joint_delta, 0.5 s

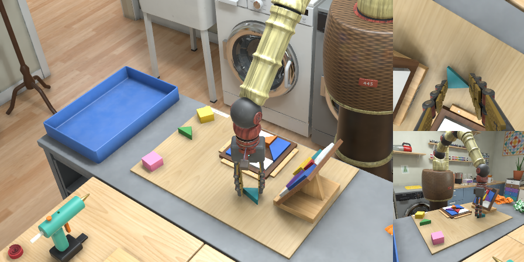R joints 21 60 14 65 0 40 146, 711 -255 46, 0 0 -100, 23 -97 0, 46. Torso joints 414. Camera 1734 113 1194, -68 -35 -64, -37 92 -10

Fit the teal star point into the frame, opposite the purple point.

R501476501516500508474494
